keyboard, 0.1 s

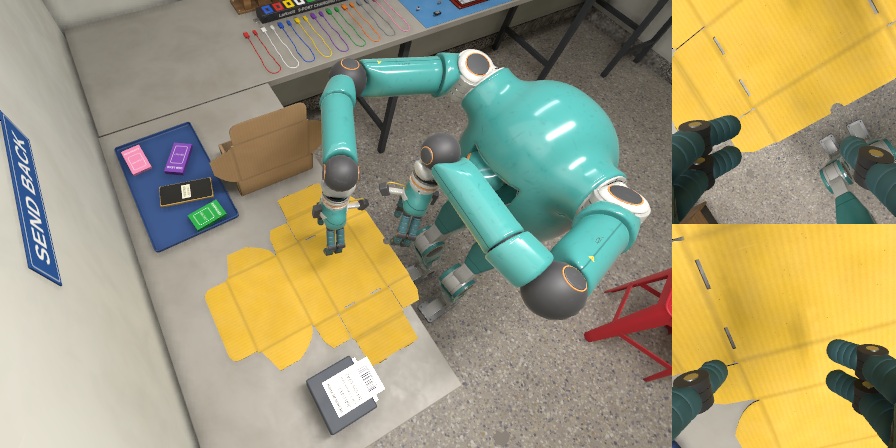R 18 839 425, -9 99 -9, 31 -5 -95, 67, tips 0 -47 146, 12 37 147, -12 37 147. L 184 775 418, -15 98 -16, 9 17 98, 67, tips 0 47 146, 12 -37 147, -12 -37 147. Base. Camera 956, 4 88 48, 100 -5 0

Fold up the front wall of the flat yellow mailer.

R> d1 f3 s2 x19 thumb 0 3 0 index 0 -4 0 middle 0 -4 0 L> d2 f6 k1 e3 x11 thumb 0 -3 0 index 0 1 0 middle 0 1 0
